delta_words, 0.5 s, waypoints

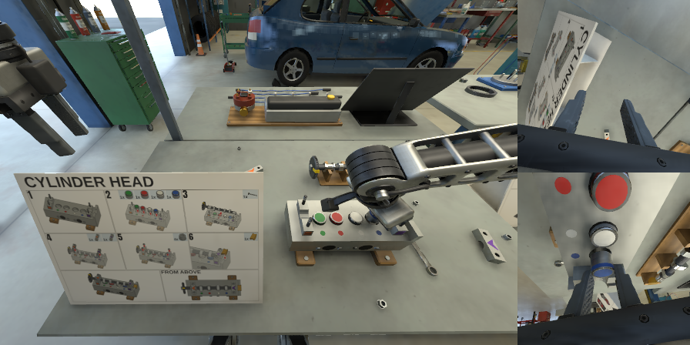R 280 354 209, 55 82 17, -30 0 96, 30. L -330 180 251, 0 100 0, -26 0 96, 50. Base. Head 0 47. Camera 478, 0 73 68, 100 0 0

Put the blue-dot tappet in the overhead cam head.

R down 21 tipaway 0 close 30 L right 0 tipaway 0 B500500500
